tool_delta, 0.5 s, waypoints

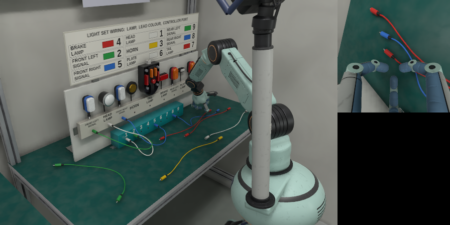R 231 738 1554, 33 86 39, -54 51 -67, 26, tips 0 -21 133, 18 11 132, -18 10 132. Base. Camera 774, 1 44 90, 100 -2 0

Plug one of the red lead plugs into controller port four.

R506478525500499500501t500500500i500500500m500500500 B500500500
